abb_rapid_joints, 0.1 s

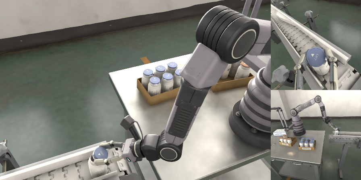R joints -10 64 104 48 -54 170, 570 -18 113, 76 -47 -45, -53 -85 0, 39. Camera 618 353 683, -27 -69 -67, -93 36 0
MoveAbsJ [-10.2,64.0,103.5,47.6,-54.1,169.6], vmax, fine, tool0;
g_MoveTo 38.6;

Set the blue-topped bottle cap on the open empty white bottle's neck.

MoveAbsJ [-9.6,65.2,101.7,47.3,-53.4,169.1], vmax, fine, tool0;
g_MoveTo 29.5;
